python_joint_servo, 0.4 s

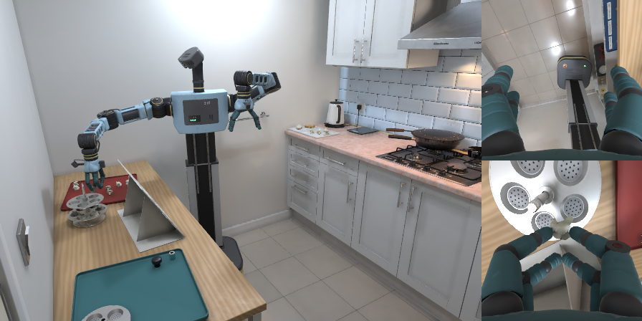R joints 60 75 -63 75 -96 86 7, 461 -533 166, -1 1 -100, -99 16 1, 18, tips 19 -17 130, 19 17 131, -19 8 128, -19 -8 128. L joints 123 32 -105 79 -64 98 -45, 514 161 408, 0 0 -100, 0 -100 0, 112, tips 19 66 131, 19 -66 131, -19 -66 131, -19 66 131. Torso joints 820. Base. Camera 1960 -152 760, -93 19 -33, 21 98 -3
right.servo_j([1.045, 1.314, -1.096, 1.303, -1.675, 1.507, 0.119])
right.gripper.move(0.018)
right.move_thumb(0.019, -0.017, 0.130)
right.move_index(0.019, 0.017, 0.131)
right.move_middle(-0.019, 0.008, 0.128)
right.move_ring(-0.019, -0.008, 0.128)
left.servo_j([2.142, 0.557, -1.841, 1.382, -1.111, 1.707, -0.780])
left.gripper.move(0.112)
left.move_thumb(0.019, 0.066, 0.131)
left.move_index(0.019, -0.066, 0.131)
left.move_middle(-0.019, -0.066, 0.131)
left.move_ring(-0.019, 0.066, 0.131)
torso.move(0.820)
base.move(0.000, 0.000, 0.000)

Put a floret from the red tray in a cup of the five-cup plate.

right.servo_j([1.100, 1.179, -1.088, 1.156, -1.747, 1.542, 0.129])
right.gripper.move(0.003)
right.move_thumb(0.019, -0.012, 0.129)
right.move_index(0.019, 0.007, 0.128)
right.move_middle(-0.019, 0.007, 0.128)
right.move_ring(-0.019, -0.007, 0.128)
left.servo_j([2.144, 0.558, -1.840, 1.385, -1.110, 1.708, -0.777])
